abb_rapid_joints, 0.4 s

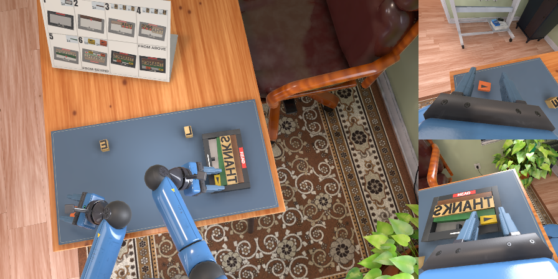R joints -33 25 64 -50 -103 -77, 546 -115 794, 20 -76 -61, -97 -25 0, 45. L joints -14 -7 114 -54 -105 -100, 402 315 850, 11 78 -61, 99 -13 0, 54. Torso joints 623. Base. Camera 205 -118 2211, 32 3 -95, 10 -99 0
T_ROB_R: MoveAbsJ [-32.8,24.6,63.6,-50.4,-103.0,-77.3], vmax, fine, tool0;
T_ROB_R: g_MoveTo 45.3;
T_ROB_L: MoveAbsJ [-14.2,-7.0,114.2,-54.5,-105.4,-99.9], vmax, fine, tool0;
T_ROB_L: g_MoveTo 54.0;
Set_torso [622.9];
Set_base [0.0,0.0,0.0];

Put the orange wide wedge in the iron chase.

T_ROB_R: MoveAbsJ [-32.7,24.5,65.1,-50.5,-104.0,-78.4], vmax, fine, tool0;
T_ROB_R: g_MoveTo 50.1;
